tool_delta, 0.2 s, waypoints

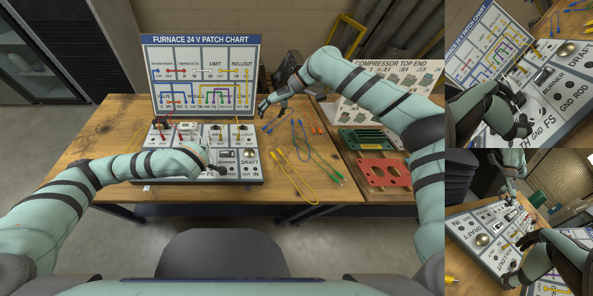R 180 378 421, -1 100 0, -100 -1 0, 55, tips 13 6 104, 20 73 105, 5 73 105. L -62 470 273, 0 100 0, 0 0 -100, 12, tips 14 -22 90, 14 -57 91, 5 -36 63. Base. Head 0 49. Camera 571, 0 81 58, 100 0 0

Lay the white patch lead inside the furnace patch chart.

R501501500500500500501t501500500i500499500m500500500 L499500548501500500498t500499500i500501500m500500500 B500500500 E500499
